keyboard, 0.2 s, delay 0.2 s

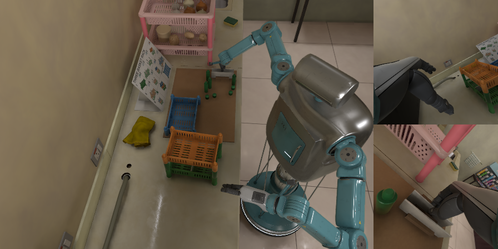R 149 1362 1397, 0 100 0, 12 0 99, 0, tips 15 40 124, 21 54 125, 4 54 125. L 127 1023 416, -34 84 41, 89 43 -14, 96, tips 16 13 123, 21 -104 125, 4 -107 125. Base. Camera 1418, -5 81 58, 100 6 0

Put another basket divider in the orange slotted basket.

R> r11
